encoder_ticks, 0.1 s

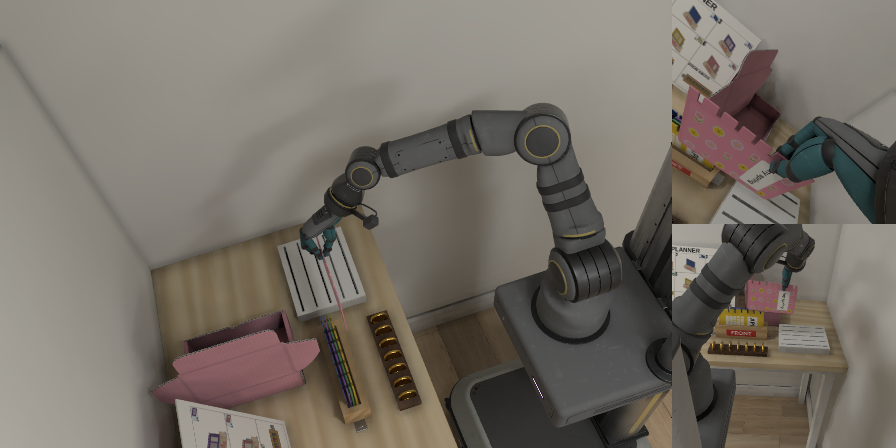R joints -90 -34 -115 97 -9 35 -24, 491 -234 1043, 5 14 -99, 100 -9 3, 0, tips 13 33 105, 18 43 106, 4 45 105. Torso joints 572. Base. Camera 544 518 2195, -7 -57 -82, -95 29 -12
1020,1656,742,3151,1950,2449,1771,0,13,33,105,18,43,106,4,45,105,572,0,0,2048

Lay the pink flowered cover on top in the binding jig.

1066,1756,826,3299,2009,2375,1842,0,14,40,102,17,37,103,4,44,104,572,0,0,2048
